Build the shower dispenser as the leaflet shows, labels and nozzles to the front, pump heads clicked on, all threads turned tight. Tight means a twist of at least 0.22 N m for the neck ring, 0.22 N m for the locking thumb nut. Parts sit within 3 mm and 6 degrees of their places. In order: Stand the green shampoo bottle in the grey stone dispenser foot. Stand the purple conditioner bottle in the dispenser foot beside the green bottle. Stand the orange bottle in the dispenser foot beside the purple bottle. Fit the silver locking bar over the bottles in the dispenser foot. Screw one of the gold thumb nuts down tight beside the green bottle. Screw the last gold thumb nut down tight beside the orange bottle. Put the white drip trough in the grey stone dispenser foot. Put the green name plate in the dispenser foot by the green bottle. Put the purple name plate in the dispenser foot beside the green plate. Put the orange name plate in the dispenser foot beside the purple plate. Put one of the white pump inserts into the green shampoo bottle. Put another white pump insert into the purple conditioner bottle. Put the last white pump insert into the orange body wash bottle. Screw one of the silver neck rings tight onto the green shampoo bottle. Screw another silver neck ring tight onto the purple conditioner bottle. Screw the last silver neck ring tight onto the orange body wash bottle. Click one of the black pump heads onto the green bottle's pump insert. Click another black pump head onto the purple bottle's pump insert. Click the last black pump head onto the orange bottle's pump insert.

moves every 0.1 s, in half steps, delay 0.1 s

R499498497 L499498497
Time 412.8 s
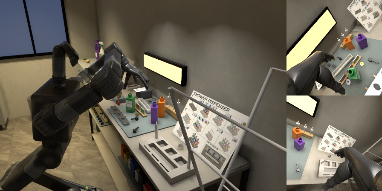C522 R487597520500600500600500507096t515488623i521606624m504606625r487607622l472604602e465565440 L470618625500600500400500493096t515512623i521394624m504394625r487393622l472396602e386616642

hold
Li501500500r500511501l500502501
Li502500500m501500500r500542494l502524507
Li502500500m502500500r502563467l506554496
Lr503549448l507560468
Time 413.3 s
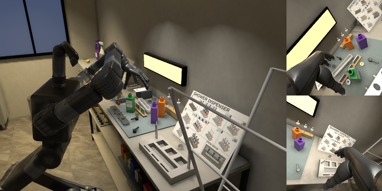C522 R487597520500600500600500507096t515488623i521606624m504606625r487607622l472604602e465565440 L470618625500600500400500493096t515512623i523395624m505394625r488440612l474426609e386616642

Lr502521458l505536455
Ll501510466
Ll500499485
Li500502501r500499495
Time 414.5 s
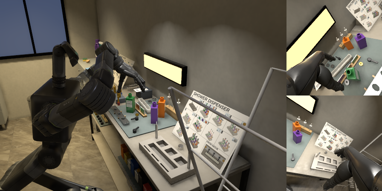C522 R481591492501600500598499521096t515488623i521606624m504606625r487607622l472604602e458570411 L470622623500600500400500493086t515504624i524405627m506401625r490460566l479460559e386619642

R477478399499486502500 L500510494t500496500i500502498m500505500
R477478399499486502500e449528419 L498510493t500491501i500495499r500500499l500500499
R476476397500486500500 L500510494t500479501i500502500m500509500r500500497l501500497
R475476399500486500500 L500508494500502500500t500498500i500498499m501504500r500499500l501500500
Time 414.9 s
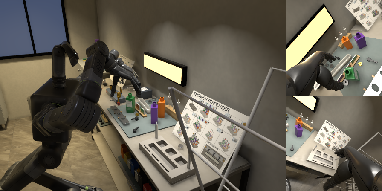C522 R476586470501600501595499531096t515488623i521606624m504606625r487607622l472604602e447577393 L470625622500600500400500493072t515493625i524403627m506408625r490460565l478461558e385621641

R477478399499486502500 L500508494t500502499i500506499m501504500r500500501
R479478400499486502500 L500508494t500505499i500506498m500501500
R477478399498486499500 L499510496t500499499i500508499m500503500
R478478397498486499500 L499510496t500491500i500500501m500506500r500500499l500500499
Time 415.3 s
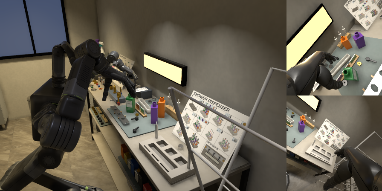C522 R471582449500600500591500541096t515488623i521606624m504606625r487607622l472604602e436585381 L470627621500600500400500494066t515493624i523412625m506412625r490460566l479461559e385622641

R478478402500488500500e443526464 L500508494t501478498i500505501m500513498r500500497l500500498
R478478404500488500500 L500508494t500498500i500503500m500503500r500500501l500500501
R482482418500488500500 L499510496t499503500i500506499m500501500r500500501l500500501
R487486439499490502500 L499510496t499505500i500499499m500499501
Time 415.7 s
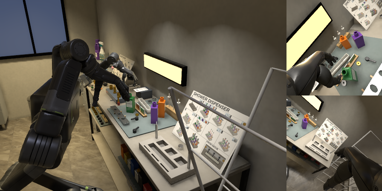C522 R467578429501600501587499549096t515488623i521606624m504606625r487607622l472604602e425591374 L470629620500600500400500494052t515485624i523416626m506419625r490460566l479461559e385624641

R494492462 L501512496i500501499m500503500
R497496484 L501514496t500498500i500505500
R499498497498500499500 L501516496t500497500i500505500m500504500
L499518496t500497500i500505500
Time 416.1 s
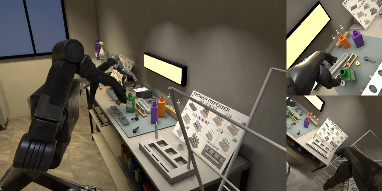C522 R466577424500600500586500551096t515488623i521606624m504606625r487607622l472604602e423592373 L470632619500600500400500494047t515484624i523420625m506423625r490460566l479461559e384626640

L499524496t500497500i500505500m500503500
L501532496i500505500
L501526498t500493500i500503500m500504500r500500499
L500512500t500499500m500501500r500500501
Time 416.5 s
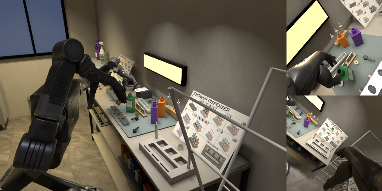C522 R466577424500600500586500551096t515488623i521606624m504606625r487607622l472604602e423592373 L470638619500600500400500493039t515480624i523425625m506426625r490460566l479461559e383631639

Lt500494499i500504499m500503499r500500499l500500499
Lt500503500i501500500m500498500r500500501l500500501
L501500498i500499500
L501510498500502500500l500500501
L500526500
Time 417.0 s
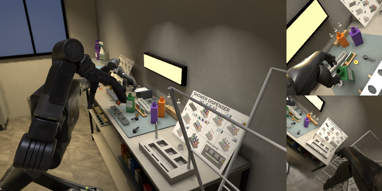C522 R466577424500600500586500551096t515488623i521606624m504606625r487607622l472604602e423592373 L470639619500600500400500494039t515480624i524426625m506426625r490460566l478461560e383632639

L500536500
L501536498
L503524499
L500510500
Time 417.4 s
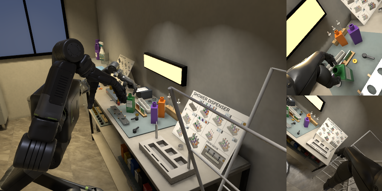C522 R466577424500600500586500551096t515488623i521606624m504606625r487607622l472604602e423592373 L470646618500600500400500494040t515481624i523426625m506425625r490460567l478461560e382637637

hold
Lt500499500
Lt500494500i500505500m500506500
Lt500488500i500511500m500511500
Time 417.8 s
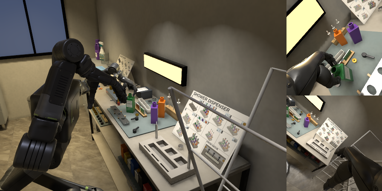C522 R466577424500600500586500551096t515488623i521606624m504606625r487607622l472604602e423592373 L470647618500600500400500494037t515479624i523427625m506427625r490460567l478461560e381637637

Li500511500m500511500
Lt500496499i500501499m500502499r500500499l501500499
Lt502483495i499507498m499508497r500500497l501500498
Lt504468487i498514495m499515493l501500497
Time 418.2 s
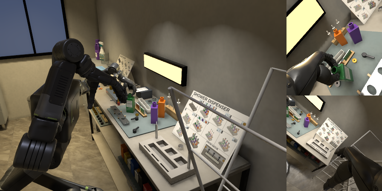C522 R466577424500600500586500551096t515488623i521606624m504606625r487607622l472604602e423592373 L470647619500600500400500494020t516469623i523435624m506434625r490460565l479461559e381637637

Lt504464482i498518493m499519491r500500497
Lt503466483i498518493r500500497l501500497
L500490500t502472488i498516495m500517493r500500497
L500478500t501479492i498512496m500514494r500500497l500500498
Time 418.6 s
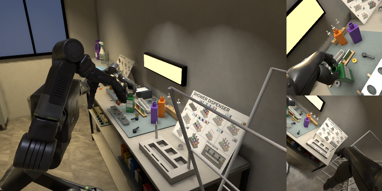C522 R466577424500600500586500551096t515488623i521606624m504606625r487607622l472604602e423592373 L470646619500600500400500494016t516467623i524436624m506435625r490460562l479461556e382637637

L500470500t500481493i498511497m500513495r500500497l500500498
L501470498t500483494i498510497m500511496l500500498
L501476498t500484495i498509498m500510497r500499497l500499498
Lt500485495i498508498m500509497l500499498
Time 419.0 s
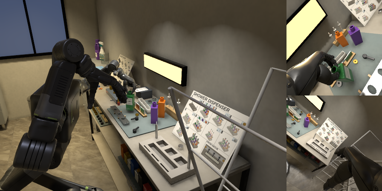C522 R466577424500600500586500551096t515488623i521606624m504606625r487607622l472604602e423592373 L470641618500600500400500494018t516468624i524436625m506435625r491460558l479460553e383633638

Lt500486496i499507498
Lm500508497r499499499l500499499
Lt500487496i499506498
Lr500498499l500499499
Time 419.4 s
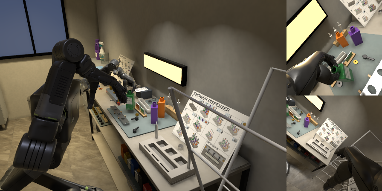C522 R466577424500600500586500551096t515488623i521606624m504606625r487607622l472604602e423592373 L470640618500600500400500494018t515469624i524437625m506436625r490459557l478459551e383633639

Lm500507497e513524494
Le525542488
L502498501e533546484
Le536544483
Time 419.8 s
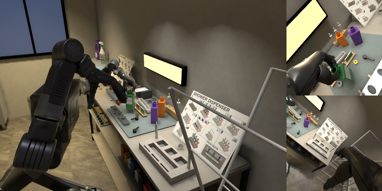C522 R466577424500600500586500551096t515488623i521606624m504606625r487607622l472604602e423592373 L470640619500600500400500494018t515469624i523436625m506436625r490457556l478458551e387640636

Lt500486495m500508497r499499500e536544481
Le539544477
R500498500 Le543544474
Lt500484495i499507498m500509497e543538474
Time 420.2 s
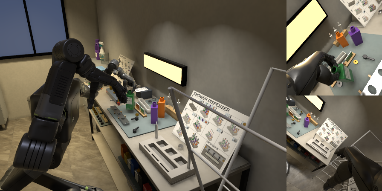C522 R466577424500600500586500551096t515488623i521606624m504606625r487607622l472604602e423592373 L470640619500600500400500494018t515469624i523436625m506436625r490457556l478458551e396649631

L499476497i499508498e523496500
L500448494502498501500t500483495e497440533
L501428471502492501500t500484495m500509496e479384554
L503424442501486503500t501483495m500510496e472346558
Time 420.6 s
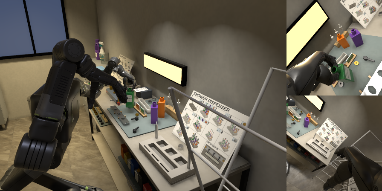C522 R466577424500600500586500551096t515488623i521606624m504606625r487607622l472604602e424592373 L471632616499600501400500492018t514469624i524437625m506435625r490457556l478458551e397639636

L500448432499484502500t501481494i499509497e478364539
L499482441497486501500t502479492m499511495e485408518
L501502448497488501500i498510496e509456505
L502504452497488501500t502480493i498509497e544506496
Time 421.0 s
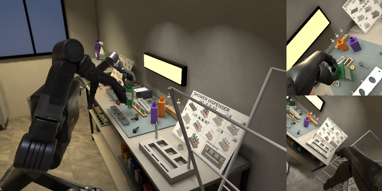C522 R466577424500600500586500551096t515488623i521606624m504606625r487607622l472604602e424592373 L470626604497600501402498481017t515468624i524437625m506436625r490457556l478458551e395617642

L502502439497492501500e572526488
L497500415495496502500t502478492i498510496m500512495e589520482
L492494394491500501500e590498478
L487492388489506501500e582480475
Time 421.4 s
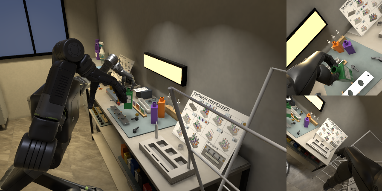C522 R466577424500600500586500551096t515488623i521606624m504606625r487607622l472604602e424592373 L470626586497600497403496478017t515469624i523437624m505436625r490457556l478458551e412620638

L485488389489510501500e576468475
L483486389487514500500t502477491i499511497e570458473
L481484388485516499500t502476491e567454470
L480482390485518499500e562446466
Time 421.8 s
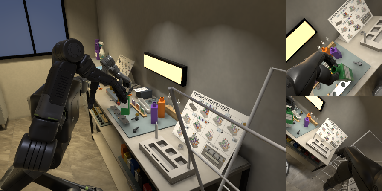C522 R466577424500600500586500551096t515488623i521606624m504606625r487607622l472604602e424592373 L466624562496599489401495487017t515468624i524437625m505436625r490457556l478458551e428612632

L482480390486520497500t502477492e561448464
L486480392484522497500t501478492e555446457
L491482391485524495500e558454448
L501482391487526494500t501480493i498510497m500511496
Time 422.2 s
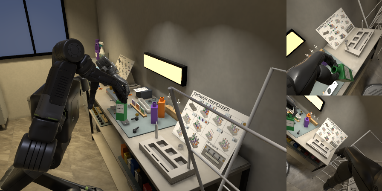C522 R466577424500600500586500551096t515488623i521606624m504606625r487607622l472604602e424592373 L463620538496598481400497503017t515468624i524437625m505436625r490457556l478458551e441601623

L515484393489528494500
L534486395492530493500t501481494i498509497m500510496
L551490405495532490500t501482494
L571492421499534489500i499509497
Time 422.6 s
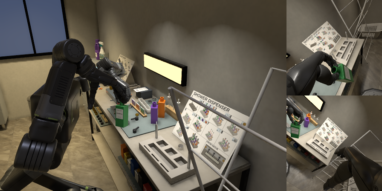C522 R466577424500600500586500551096t515488623i521606624m504606625r487607622l472604602e424592373 L470617516496597477403502525018t514469624i523437625m505436625r490457556l478458551e455600607

L589496437504534489500t501482494
L603500459508534488500e527528457
L610504474512532489500e524526462
L613506484511530491500e520512460
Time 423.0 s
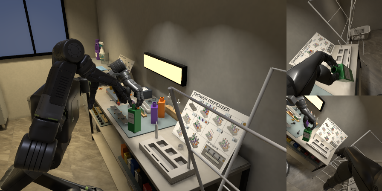C522 R466577424500600500586500551096t515488623i521606624m504606625r487607622l472604602e424592373 L491618505498599484413506548017t514469624i523437625m505436625r490457556l478458551e462604597

L613510486513528492500
L609516489513528492500
L601534490513526494500
L580562494510520495500
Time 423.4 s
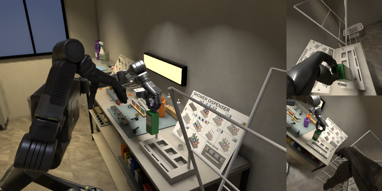C522 R466577424500600500586500551096t515488623i521606624m504606625r487607622l472604602e424592373 L514622502499600495424503565017t514469624i523437625m505436625r490457556l478458551e466606587

L556578498506514496500
L528574503503508497500
L509552505
L501524504
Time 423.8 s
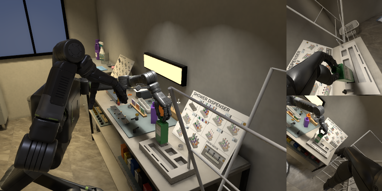C522 R466577424500600500586500551096t515488623i521606624m504606625r487607622l472604602e424592373 L521637501500600498429501571017t514469624i523437625m505436625r490457556l478458551e467613584

L499504504t501487496i499507498m501508497
Lt501488497i499506498m501507498
hold
Lm500507497
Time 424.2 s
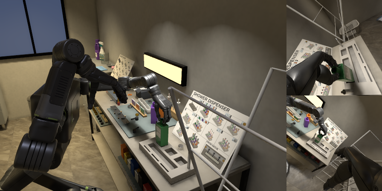C522 R466577424500600500586500551096t515488623i521606624m504606625r487607622l472604602e424592373 L521638501501600498429502571018t514470624i524437625m507436625r490457556l478458551e467614584

hold
L497496503
L496496505
hold
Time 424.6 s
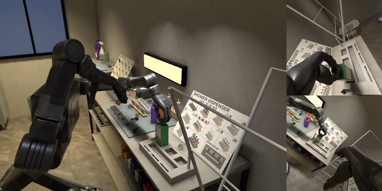C522 R466577424500600500586500551096t515488623i521606624m504606625r487607622l472604602e424592373 L521638502501600498429502571018t514470624i524437624m507436625r490457556l478458551e467614585

hold
hold
L497498501502498501500
L498498499503496499500
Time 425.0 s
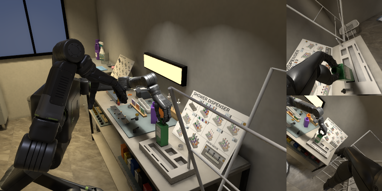C522 R466577424500600500586500551096t515488623i521606624m504606625r487607622l472604602e424592373 L521638502500600498429501570018t514470624i524437624m507436625r490457556l478458551e467614584

L498498499503494499500
L497498501504494501500t502487496m500506498
L497500501504494501500
L499502502502494501500
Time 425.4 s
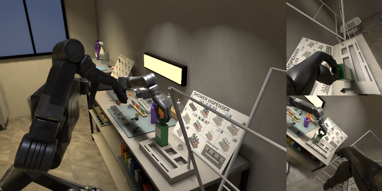C522 R466577424500600500586500551096t515488623i521606624m504606625r487607622l472604602e424592373 L521638501500600501426499567018t515470624i524437625m507436625r490457556l478458551e467613583

L497506501e500496500
L497510501
hold
hold
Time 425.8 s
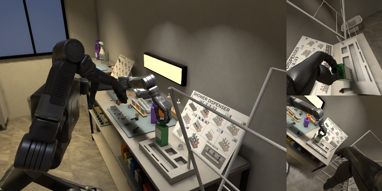C522 R466577424500600500586500551096t515488623i521606624m504606625r487607622l472604602e424592373 L521640501500600501425499566018t515470624i524437625m507436625r490457556l478458551e467613584

hold
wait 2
L497510503t502486496m499507497
L499522504500502500500
L499526504
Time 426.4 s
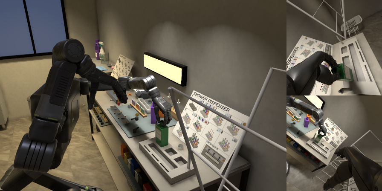C522 R466577424500600500586500551096t515488623i521606624m504606625r487607622l472604602e424592373 L521643502500600501425499566018t515470624i524437625m506436625r490457556l478458551e467614584

L499522502498502499500
L497514501
hold
hold
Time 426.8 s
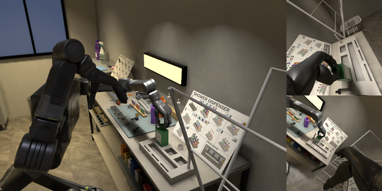C522 R466577424500600500586500551096t515488623i521606624m504606625r487607622l472604602e424592373 L521646502500600501426500567018t515470624i524437625m506436625r490457556l478458551e466617585

Lt501489497i499505498m500505498
Lt500496499i500502499m500502499
Lt500501500i500499500m500499500
Lt500501500i500499500m500499500
Lt500502500i500498500m500498500
Lt500502500i500498500m500498500
Lt500506500i500494500m500494500r500501501l500501501
Lt500508500i500492501m500493500r500500503
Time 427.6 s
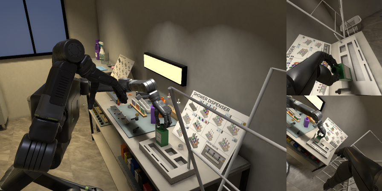C522 R466577424500600500586500551096t515488623i521606624m504606625r487607622l472604602e424592373 L521646502500600501426499567027t515474624i524433625m506431625r490457556l478459551e466617585

Lt500507500r500501504l500501504
Lr500501503
Lm500499500r500503504l501501506
Li500499500r500502504
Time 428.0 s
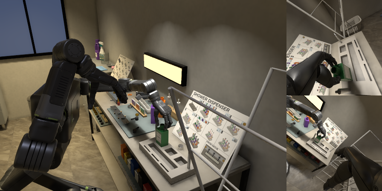C522 R466577424500600500586500551096t515488623i521606624m504606625r487607622l472604602e424592373 L521646502500600501426500567039t515480624i524426625m506426625r490459561l478460556e466617585

L497494503r500502503l501501504
L496474507500496500500r500500502
L492456516500490500500r500500502
L483458537500480500500
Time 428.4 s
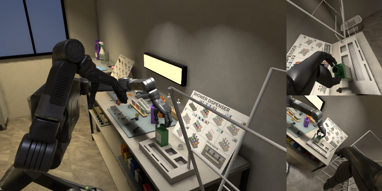C522 R466577424500600500586500551096t515488623i521606624m504606625r487607622l472604602e424592373 L521642503500600501424499565040t515481624i524426625m506426625r490460565l479461559e466614585

L474472557500468500500
L469480566500462500500
L469482566500462500500e479484548
L472482564500462500500
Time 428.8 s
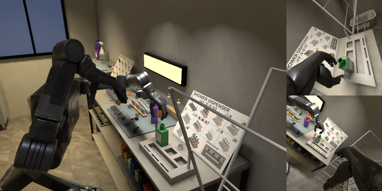C522 R466577424500600500586500551096t515488623i521606624m504606625r487607622l472604602e424592373 L515637515500600500410500543040t515481624i524426625m506426625r490460566l479461560e462612595

L472482562500462500500
L474484565500462500500
L477486566502462501500
L482488566502462501500
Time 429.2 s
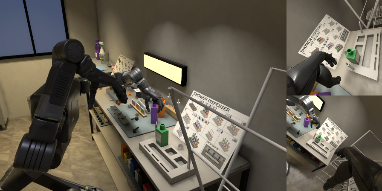C522 R466577424500600500586500551096t515488623i521606624m504606625r487607622l472604602e423592373 L510634529500600500401500516040t515481624i524426625m506426625r490460566l479461560e458610604

L484490564500462500500
L490494566500462500500
L494496568500462500500e480490527
L496498566500464500500
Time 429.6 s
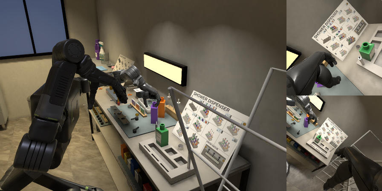C522 R466577424500600500586500551096t515488623i521606624m504606625r487607622l472604602e423592373 L508633543501600500401501488040t515481624i524426625m506426625r490460566l479461560e454608610

L500500568500462500500
L505502567500462500500
L510504569502462501500
L512508570502462501500
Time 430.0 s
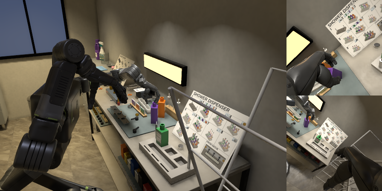C522 R466577424500600500586500551096t515488623i521606624m504606625r487607622l472604602e423592373 L510634557501600500408501461040t515481624i524426625m506426625r490460566l479461560e450608614

L512508570500462500500e487490514
L513508568500462500500e483478518
L512506565500464500500e487484513
L509512556500470500500e490498509
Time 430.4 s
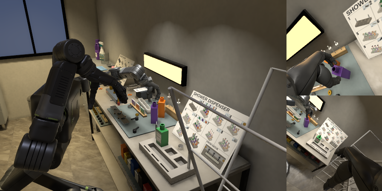C522 R466577424500600500586500551096t515488623i521606624m504606625r487607622l472604602e424592373 L513636571500600500422500437040t515481624i524426625m506426625r490460566l479461560e447606617

L507518542500476500500
L504512525500486500500
hold
L497498501
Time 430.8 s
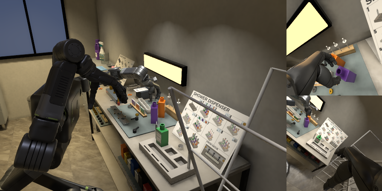C522 R466577424500600500586500551096t515488623i521606624m504606625r487607622l472604602e424592373 L514639577500600500430500429040t515481624i524426625m506426625r490460566l479461560e446607618

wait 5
L498498499
hold
hold
hold
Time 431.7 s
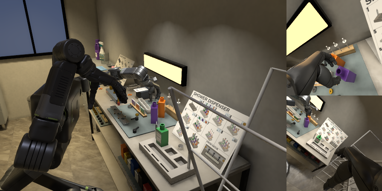C522 R466577424500600500586500551096t515488623i521606624m504606625r487607622l472604602e424592373 L514639577500600500430500429040t515481624i524426625m506426625r490460566l479461560e446607618

L497516501
L497532501
L497538501
L497530501
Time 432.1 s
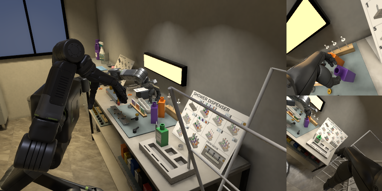C522 R466577424500600500586500551096t515488623i521606624m504606625r487607622l472604602e424592373 L514644577500600500430500429040t515481624i524426625m506426625r490460566l479461560e446610619

L497518501
hold
hold
Lt500497500i500503500m500502500
Lt500492500i500509500m500508500
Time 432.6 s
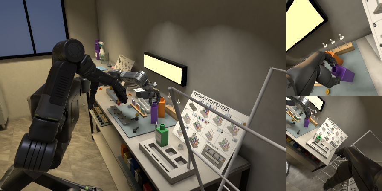C522 R466577424500600500586500551096t515488623i521606624m504606625r487607622l472604602e424592373 L514647577500600500430500429040t515480624i524426625m506426625r490460566l479461560e446611619

Lt500488500i500512500m500512500
Lt500495499i499503499m500502499
Lt501482495i499509497m500508497r500499498l500499498
Lt503469488i498515495m499514494r500500497l501500497
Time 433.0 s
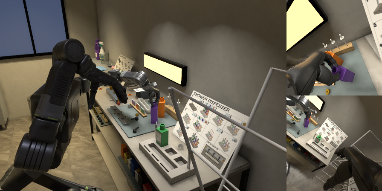C522 R466577424500600500586500551096t515488623i521606624m504606625r487607622l472604602e424592373 L514647577500600500430500429022t515471624i523435625m506434625r490460565l479461560e446611619

Lt505463482i497521493m499519492r500500497l501500497
L497486501m499519492r500500497l501500497
L497472501t504466483m500518492r500500497
L497466501t503469486i498519493m501517493r500500497l500500498
